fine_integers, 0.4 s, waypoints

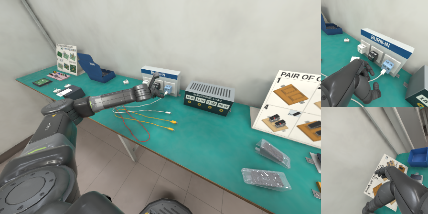R 538 -289 432, 86 45 -24, 41 -89 -18, 96, tips 15 -12 123, 21 106 124, 4 106 125, -13 107 122, -28 104 102. L 609 318 101, 58 -41 -70, -55 -84 4, 10, tips 18 -29 107, 17 -66 108, 6 -43 74, -10 -40 66, -21 -39 60. Base. Head 28 37. Camera 129 42 507, 63 38 -68, 47 -88 -6
53803,-28887,43159,-21757,-3161,-16233,9600,1493,-1203,12306,2112,10566,12423,394,10634,12532,-1256,10670,12162,-2816,10437,10222,60871,31769,10136,25749,-7463,10685,1049,1782,-2882,10697,1750,-6552,10793,629,-4311,7362,-990,-4026,6609,-2101,-3878,5988,0,0,0,4946,6413

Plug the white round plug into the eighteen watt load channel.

53811,-28887,43160,-21761,-3151,-16232,9600,1492,-1200,12307,2112,10562,12425,393,10631,12533,-1256,10666,12164,-2816,10434,10224,58182,31285,9078,22307,-11743,10050,1024,1769,-2878,10697,1746,-6530,10792,627,-4334,7324,-996,-4039,6570,-2072,-3868,5993,0,1,-2,4938,6413
